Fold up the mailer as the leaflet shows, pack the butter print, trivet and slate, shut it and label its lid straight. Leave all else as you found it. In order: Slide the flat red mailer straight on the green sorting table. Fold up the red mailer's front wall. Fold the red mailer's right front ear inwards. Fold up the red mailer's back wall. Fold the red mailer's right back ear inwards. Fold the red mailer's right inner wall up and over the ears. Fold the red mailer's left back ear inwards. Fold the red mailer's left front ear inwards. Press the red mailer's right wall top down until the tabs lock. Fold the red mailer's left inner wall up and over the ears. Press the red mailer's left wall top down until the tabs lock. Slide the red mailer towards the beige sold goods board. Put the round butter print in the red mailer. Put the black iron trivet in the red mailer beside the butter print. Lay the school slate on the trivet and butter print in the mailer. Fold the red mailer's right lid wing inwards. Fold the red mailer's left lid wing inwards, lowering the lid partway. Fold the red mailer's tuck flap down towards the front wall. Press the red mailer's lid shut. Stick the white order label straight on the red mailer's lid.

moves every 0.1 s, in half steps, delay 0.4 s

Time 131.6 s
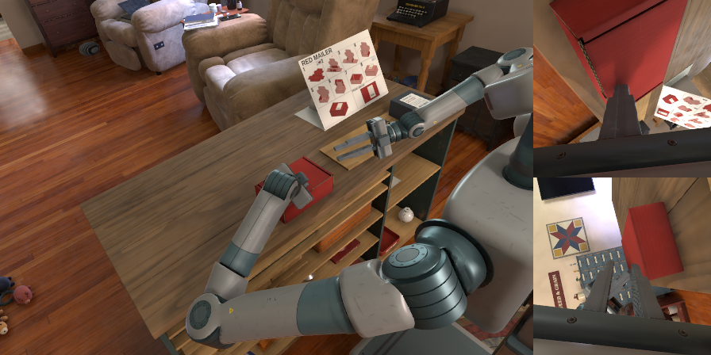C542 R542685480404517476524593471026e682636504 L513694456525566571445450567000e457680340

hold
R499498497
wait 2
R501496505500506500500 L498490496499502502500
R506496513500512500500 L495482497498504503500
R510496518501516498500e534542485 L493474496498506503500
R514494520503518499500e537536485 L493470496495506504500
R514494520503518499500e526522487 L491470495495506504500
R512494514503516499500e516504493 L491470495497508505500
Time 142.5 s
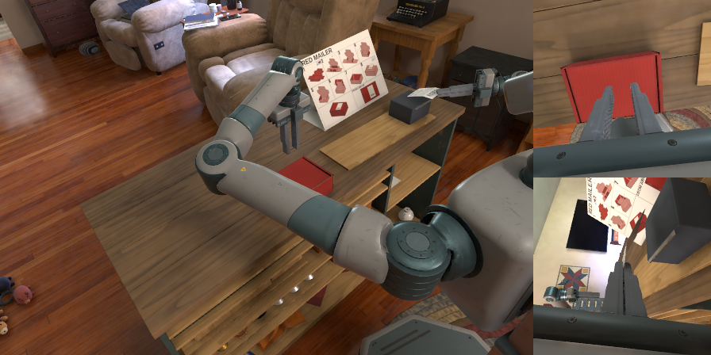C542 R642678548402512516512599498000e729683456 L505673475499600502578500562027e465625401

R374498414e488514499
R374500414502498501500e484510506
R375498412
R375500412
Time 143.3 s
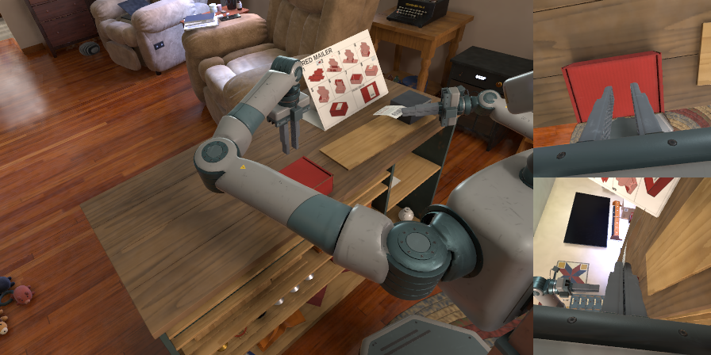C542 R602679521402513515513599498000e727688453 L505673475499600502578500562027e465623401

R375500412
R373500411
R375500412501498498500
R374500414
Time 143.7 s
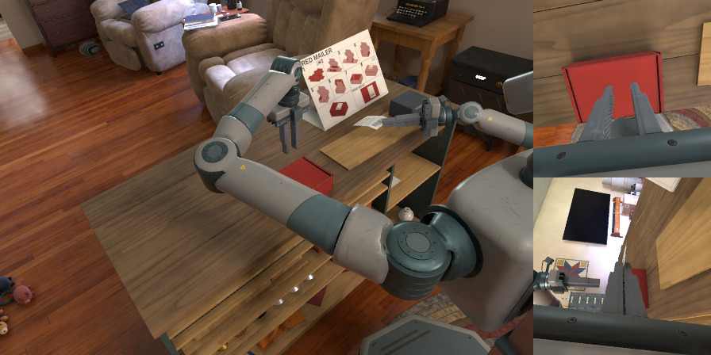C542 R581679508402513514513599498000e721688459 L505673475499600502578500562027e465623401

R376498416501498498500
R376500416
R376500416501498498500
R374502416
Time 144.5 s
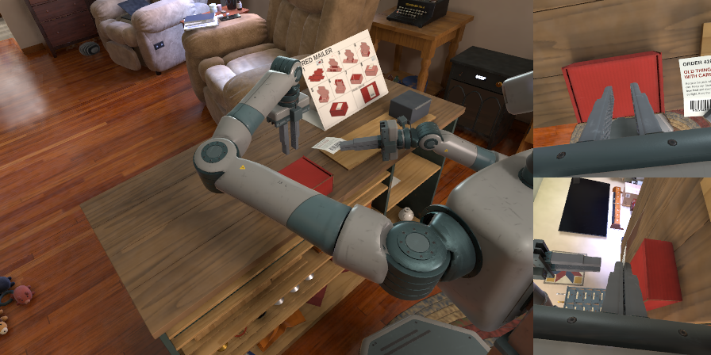C542 R540680481402514512514599499000e681711461 L504673475499600502578500562027e465623401

R429538433500500494500
R466556451500500494500
R499564466
R513558475
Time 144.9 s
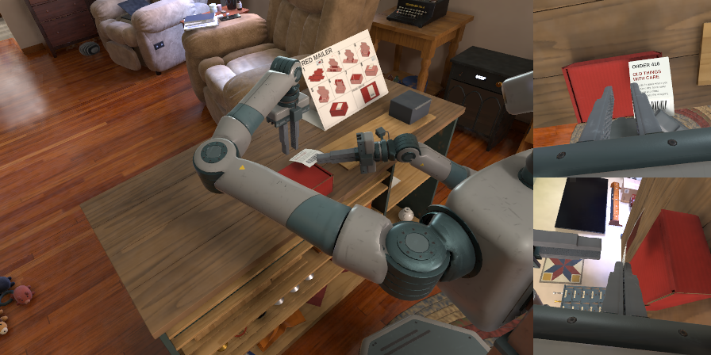C542 R521682468402516511516599498000e657718455 L504673475499600502578500562027e465623401

R513538483
R509520490
hold
hold
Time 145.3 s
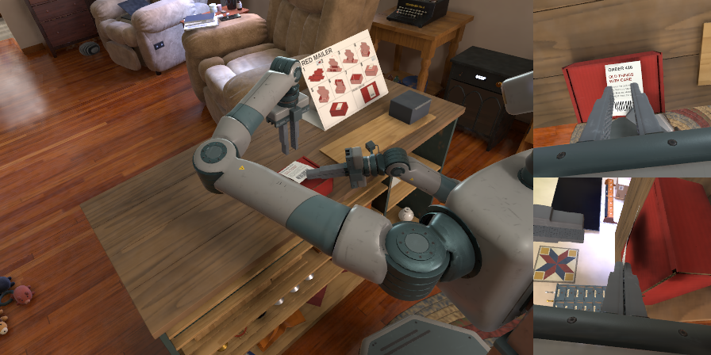C542 R517691461402519512519598498000e654723448 L504673475499600502578500562027e465623401

R502498499
hold
hold
hold
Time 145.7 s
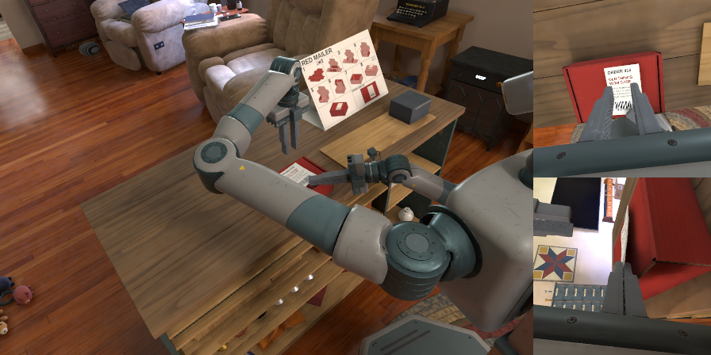C542 R517694460402519511519598498000e656724446 L504673475499600502578500562027e465623401

R504498501
L504498499
hold
hold
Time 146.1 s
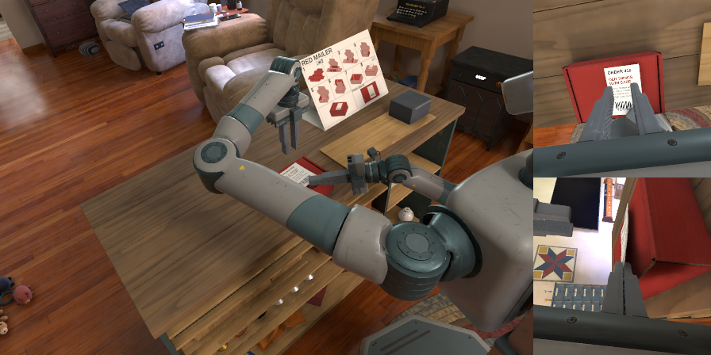C542 R518694460402519511519598498000e656724446 L504673475499600502578500562027e465623401

hold
hold
L498542499
L497584503
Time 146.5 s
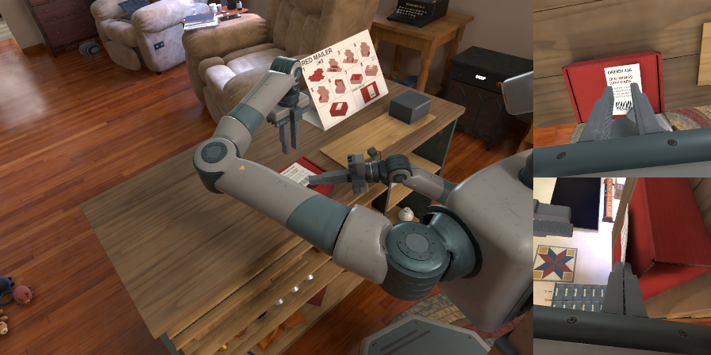C542 R518694460402519511519598498000e656724446 L505673475499600502578500562027e465623401

R501498498 L495614505
R499498498501498498500 L495614505
L497594503
L500574500
R502498499500500500500 L502544499
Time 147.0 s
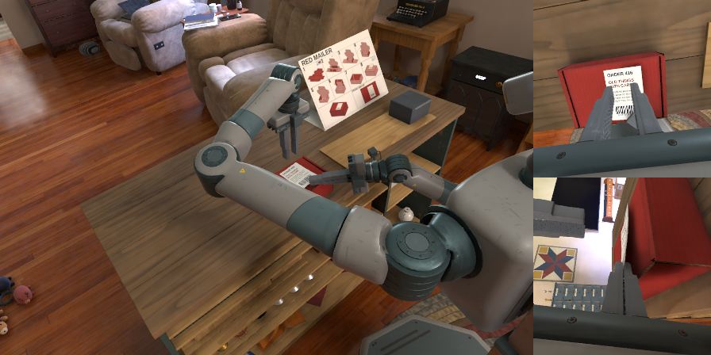C542 R518694460402519511519598498000e656724446 L504683475499600502578500562027e464629401

R502498499499500502512 L502522499
hold
hold
hold
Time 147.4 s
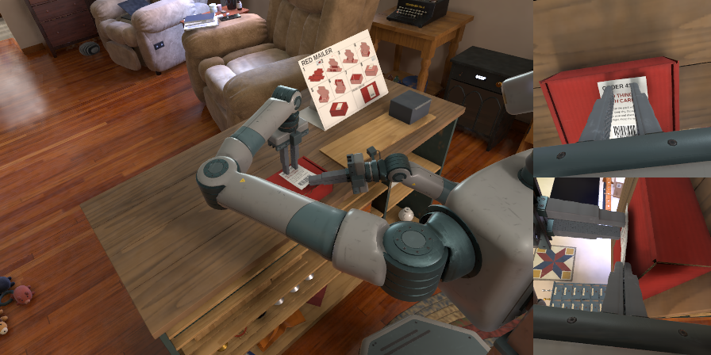C542 R517694460403519511519598498000e656724447 L503696476499600502578500562027e463636400

R506502500
R530500498
R559496497501498498500
R582490510500488494500
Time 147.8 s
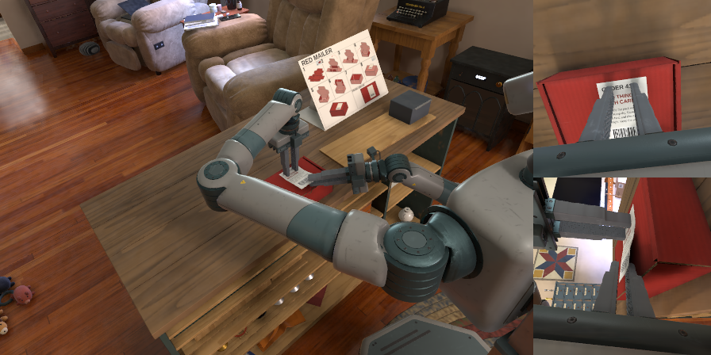C542 R517693460402518511518598498012e656724447 L503697476498600502578500562027e463637400

R590484527500478492506 L502506499
R585480544501468490500 L506496491
R575476552503462490500 L512482485
R570474556501460490507e594354617 L521478475
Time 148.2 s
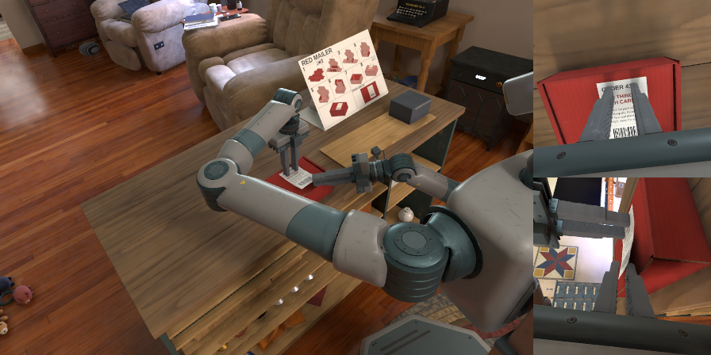C542 R522693459402518510518598498012e659724447 L503697476498600502578500562027e463637400

R567472560501462490500e569384583 L528480466
R567470560500462492508e542418553 L531492461
R569468560501460490500e519440536 L526510466
R571466559500456492507e504450532 L517524476
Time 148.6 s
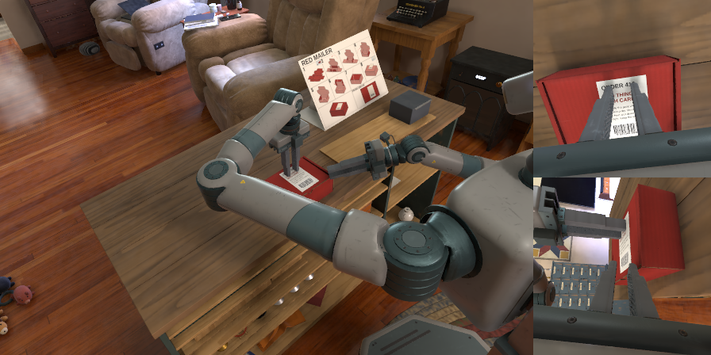C542 R535691465403524493523597503025e677710463 L504696475498600502578500562027e463637400

R556470544502464494500 L510524486
L506512493
L509494488
L517480478500500500500e497484497
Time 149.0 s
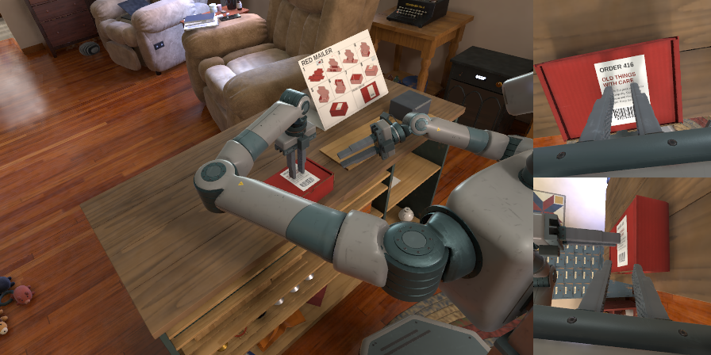C542 R547686477409530471529595509040e686691475 L509696469498600502578500562027e462637398

L528478466
L534484458
L531506461
L522522473
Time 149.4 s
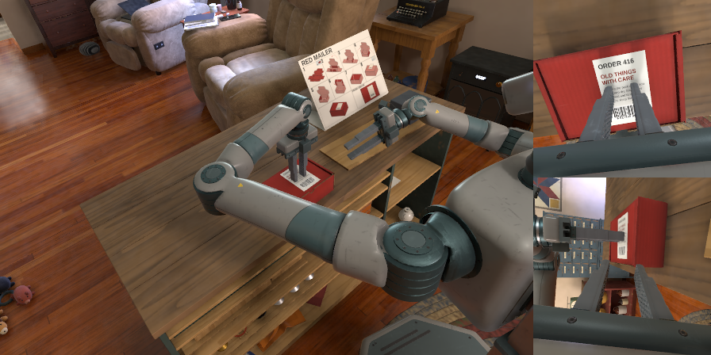C542 R551684480413531462528595513040e686689477 L510697467498600502578500562027e462637397

L511524484
hold
hold
hold
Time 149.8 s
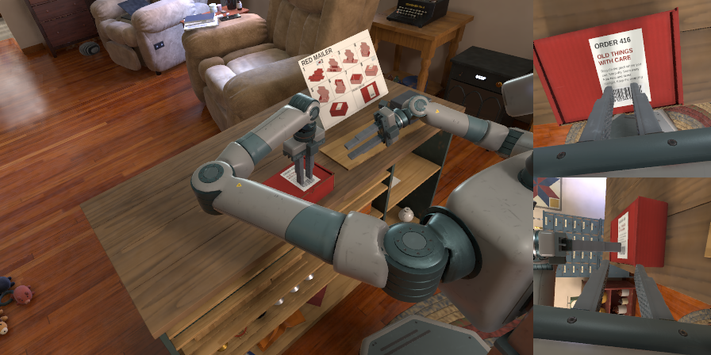C542 R551684480413531462528595513040e686689478 L515696462498600503578500562027e461636396

hold
hold
hold
R499500498
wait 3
L496468501498500499511
L488432507498500499525
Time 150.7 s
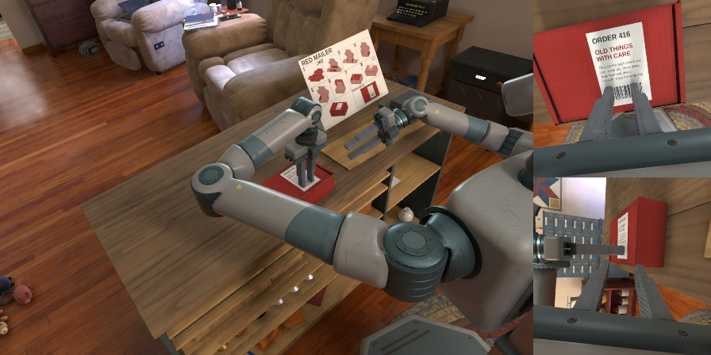C542 R551684480413531462528595513040e686689477 L515697461498600503578500562027e461637396

L471398515
L455388519500500500514
L443392520
L432396521500500500514e499440489
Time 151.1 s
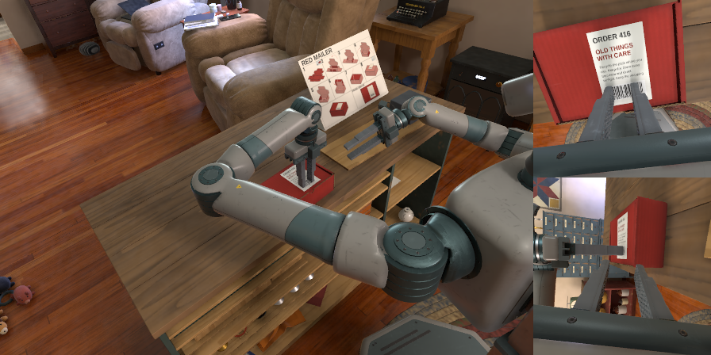C542 R551685480413531462529595513040e686689477 L515696461498600502578500562042e461637396

R501498498 L428400520e500424485
L430404520e502426486
L451430513
L473460507
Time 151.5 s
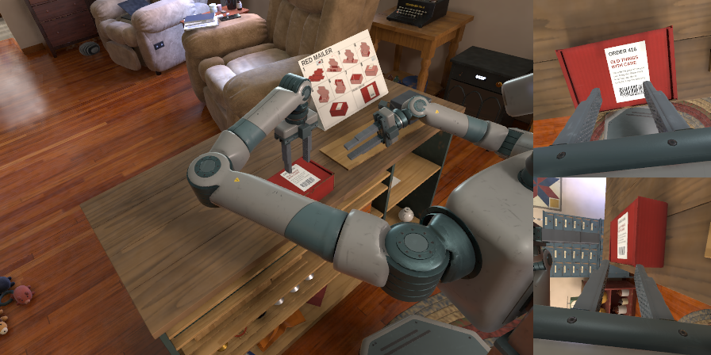C542 R551684480413531462528595513040e686689477 L508679465498600502578500562079e461629395

hold
hold
hold
hold
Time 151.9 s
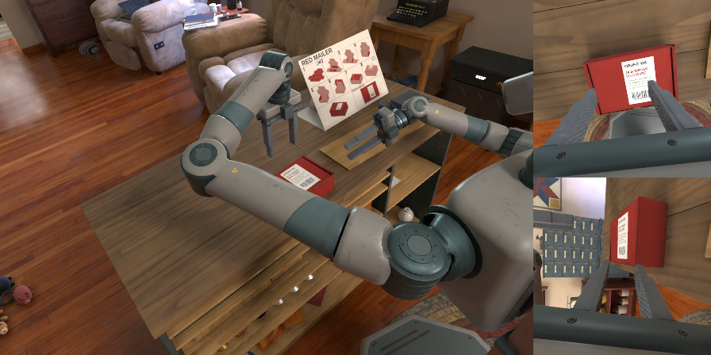C542 R551684480413531462529595513040e686689477 L497664468499600502578500562080e460617393

hold
hold
hold
hold
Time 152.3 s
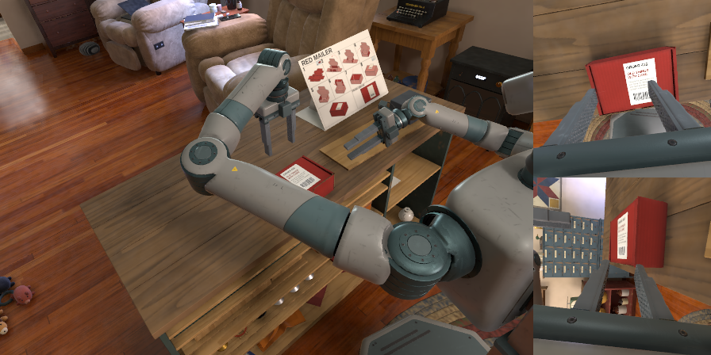C542 R551684480413531462529595513040e686689477 L497664468498600502578500562080e461616393

hold
hold
hold
hold
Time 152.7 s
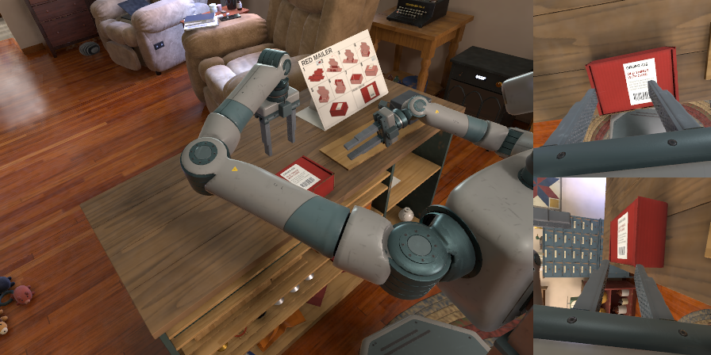C542 R551684480413531462529595513040e686689477 L497664468498600502578500562080e461616393

hold
hold
hold
hold
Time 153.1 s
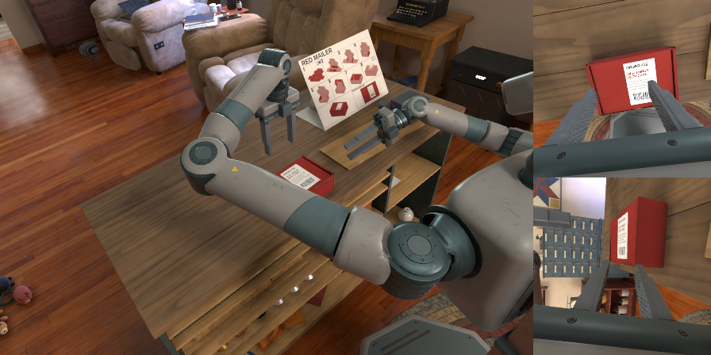C542 R551684480413531462529595513040e686689477 L497664468498600502578500562080e461616393

done
